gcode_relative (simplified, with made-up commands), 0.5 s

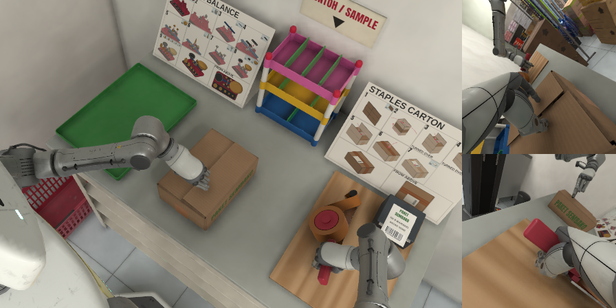R 584 -347 842, -1 0 -100, -24 97 0, 0, tips 23 65 115, 22 43 79, 5 37 77, -11 35 76. L 515 86 942, 32 -7 -95, -4 100 -8, 25, tips 14 -23 133, 16 -81 135, 7 -47 78, -11 -44 69. Base. Camera 123 -284 2024, 42 28 -86, 64 -76 6

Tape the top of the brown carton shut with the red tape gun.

T1 G91 G1 X0.4 Y0.0 Z14.6
T1 M100 (thumb) 1.2 4.6 -4.2
T1 M100 (index) 0.6 2.0 -5.7
T1 M100 (middle) 1.0 2.9 -3.9
T1 M100 (ring) 0.1 3.0 -4.4
T2 G91 G1 X0.0 Y0.0 Z0.0 A0.0 B0.0 C0.0 S29.3
T2 M100 (ring) 0.0 0.1 1.1
